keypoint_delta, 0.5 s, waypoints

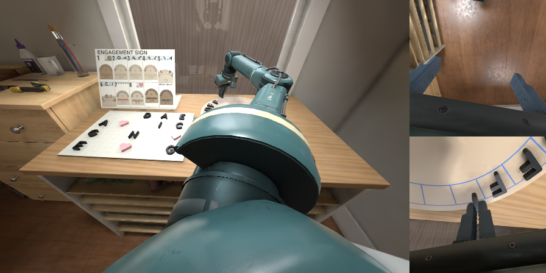R 97 324 768, -16 93 33, -90 0 -44, 6. L -386 60 -143, 0 100 0, -31 0 -95, 110. Base. Head -72 40. Camera 1195, 0 64 76, 100 0 0

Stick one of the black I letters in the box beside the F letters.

R512506510495499499505500503 L500500500 B500500500
